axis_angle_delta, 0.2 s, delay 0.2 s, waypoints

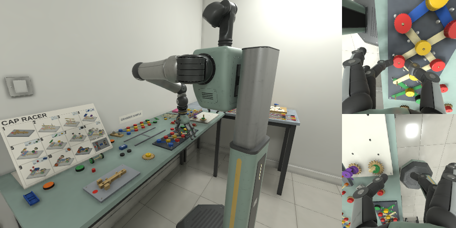R 348 -445 112, 1 0 -100, -98 -20 -1, 51, tips 0 -35 145, 23 100 131, 0 33 147, -23 102 129. L 320 -15 30, -4 -1 -100, 98 21 -4, 22, tips 0 21 144, 23 -78 145, 0 -19 145, -23 -77 145. Base. Camera -343 751 460, 69 -67 -27, -70 -71 -1

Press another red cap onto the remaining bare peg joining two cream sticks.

right position: 0.0 0.1 0.1; rotation: -0.97 0.22 -0.01 0.1; gripper: 5.1; thumb: 0.0 0.0 -0.1; index: 0.0 0.2 -0.2; middle: 0.0 0.0 0.0; ring: 0.0 -0.1 0.1
left position: 0.0 0.0 -1.8; rotation: 0.52 -0.79 0.32 0.5; gripper: 0.7; thumb: 0.0 -3.4 -1.8; index: 0.0 0.0 0.0; middle: 0.0 4.9 -3.4; ring: 0.0 -0.1 0.0
base: 0.0 0.1 0.0
